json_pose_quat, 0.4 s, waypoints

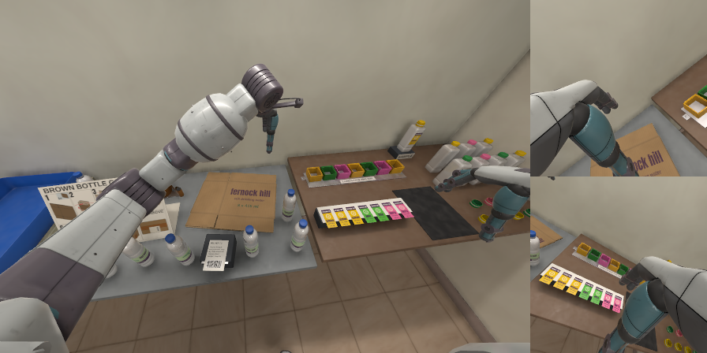R 392 -506 1151, 0 0 -100, 100 0 0, 119, tips 21 -14 152, 30 130 154, 6 130 155. L 724 -15 1143, 0 0 -100, -100 0 0, 119, tips 22 14 152, 30 -130 154, 6 -130 154. Base. Head 0 46. Camera 136 -1 1531, 70 0 -72, 0 -100 0
{"right": {"position": [0.392, -0.506, 1.151], "rotation": [0.000, -0.707, -0.707, -0.002], "gripper": 0.119, "thumb": [0.021, -0.014, 0.152], "index": [0.030, 0.130, 0.154], "middle": [0.006, 0.130, 0.155]}, "left": {"position": [0.724, -0.015, 1.143], "rotation": [0.002, 0.707, -0.707, -0.001], "gripper": 0.119, "thumb": [0.022, 0.014, 0.152], "index": [0.030, -0.130, 0.154], "middle": [0.006, -0.130, 0.154]}, "base": [0.000, 0.000, 0.000], "head": [0.002, 0.799]}

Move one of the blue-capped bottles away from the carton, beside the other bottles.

{"right": {"position": [0.391, -0.505, 1.152], "rotation": [-0.001, -0.707, -0.707, -0.001]}, "left": {"position": [0.723, -0.014, 1.144], "rotation": [0.002, 0.707, -0.707, 0.000]}, "base": [0.020, -0.036, -0.043]}
